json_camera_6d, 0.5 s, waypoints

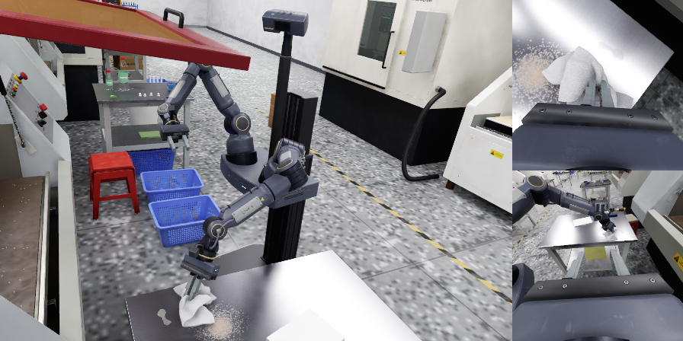R -302 -91 1518, 38 70 -60, -90 11 -43, 46. L -209 391 1188, -35 93 -8, -86 -29 42, 8. Camera 1686, 9 -90 -43
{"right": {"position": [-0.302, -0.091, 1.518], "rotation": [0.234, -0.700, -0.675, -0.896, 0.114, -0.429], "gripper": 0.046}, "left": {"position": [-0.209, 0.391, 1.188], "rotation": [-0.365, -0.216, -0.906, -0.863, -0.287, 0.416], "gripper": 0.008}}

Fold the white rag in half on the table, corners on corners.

{"right": {"position": [-0.302, -0.090, 1.517], "rotation": [0.237, -0.698, -0.676, -0.895, 0.114, -0.432], "gripper": 0.046}, "left": {"position": [-0.219, 0.380, 1.210], "rotation": [-0.369, -0.216, -0.904, -0.860, -0.289, 0.420], "gripper": 0.005}}
